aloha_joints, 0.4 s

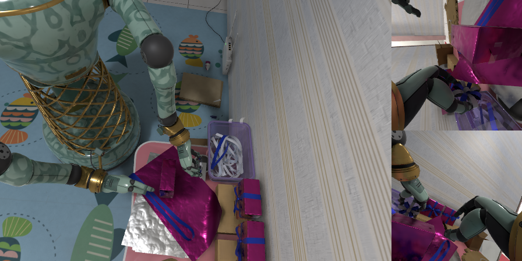R joints 75 16 29 82 -53 69 -4, 454 -25 416, 49 58 -65, 68 21 70, 21, tips 12 16 104, 13 62 105, 5 37 63. L joints 91 -11 0 84 11 48 -59, 495 152 371, 47 51 -72, -74 68 0, 31, tips 13 -9 105, 13 -66 106, 5 -37 56. Torso joints 291. Camera 630 -101 1113, -28 39 -88, 66 74 12
[1.592, -0.187, -0.004, 1.461, 0.197, 0.831, -1.028, 0.38, 0.013, -0.009, 0.105, 0.013, -0.066, 0.106, 0.005, -0.037, 0.056, 1.305, 0.286, 0.510, 1.438, -0.931, 1.199, -0.064, 0.26, 0.012, 0.016, 0.104, 0.013, 0.062, 0.105, 0.005, 0.037, 0.063, 0.291]

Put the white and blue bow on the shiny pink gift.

[1.631, -0.184, 0.011, 1.514, 0.192, 0.852, -1.009, 0.19, 0.013, -0.014, 0.105, 0.013, -0.063, 0.105, 0.005, -0.037, 0.056, 1.306, 0.286, 0.510, 1.439, -0.931, 1.199, -0.064, 0.27, 0.012, 0.016, 0.104, 0.012, 0.063, 0.105, 0.005, 0.037, 0.063, 0.291]
